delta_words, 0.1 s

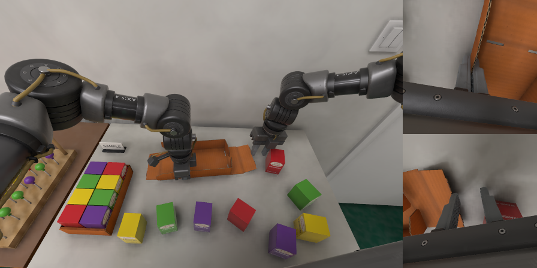R 224 557 422, -11 99 0, 99 11 9, 34. L -62 564 323, 1 100 1, -9 -1 100, 1. Base. Head -10 47. Camera 582, 0 73 68, 100 0 0

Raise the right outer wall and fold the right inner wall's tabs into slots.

R left 14 up 12 near 1 tipnear 1 tipleft 5 open 2 L down 12 tipaway 0 close 1 B500500500
